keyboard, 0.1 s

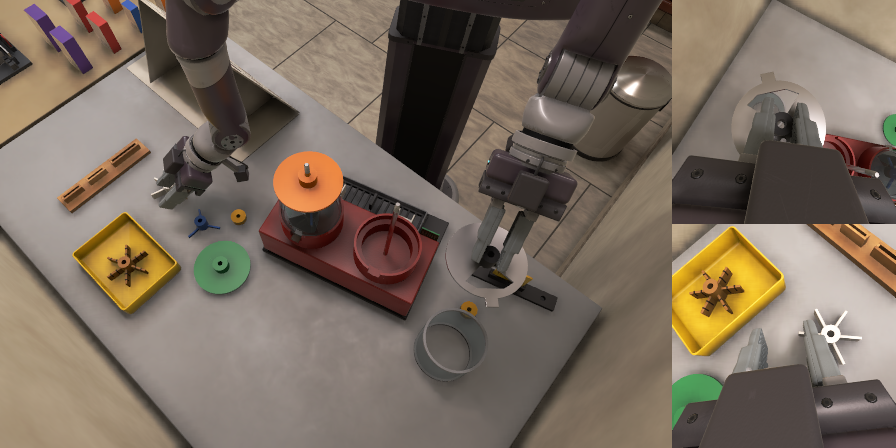R -333 784 447, -68 71 -17, -25 0 97, 40. L 194 535 215, -29 70 -65, -91 0 41, 21. Base. Camera 1667, 0 90 43, 100 0 0

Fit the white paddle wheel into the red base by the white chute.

R> d9 w13 e3 L> x9
